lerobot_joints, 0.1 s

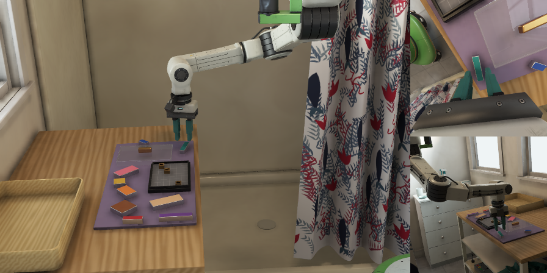R joints 77 67 -99 92 -114 82 -68, 741 -191 60, 0 0 -100, 100 -6 0, 31. Torso joints 533. Base. Camera 380 1523 792, 15 -91 -39, -99 -15 -4
{"j1.pos": 76.9, "j2.pos": 66.9, "j3.pos": -99.2, "j4.pos": 91.8, "j5.pos": -113.7, "j6.pos": 82.5, "j7.pos": -67.8, "grip.pos": 33, "t1.pos": 533.4, "forward.pos": 0.0, "left.pos": 0.0, "turn_left.pos": 0.0}

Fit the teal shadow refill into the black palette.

{"j1.pos": 76.8, "j2.pos": 66.2, "j3.pos": -100.0, "j4.pos": 90.9, "j5.pos": -114.4, "j6.pos": 81.4, "j7.pos": -68.3, "grip.pos": 33, "t1.pos": 533.3, "forward.pos": 0.0, "left.pos": 0.0, "turn_left.pos": 0.0}
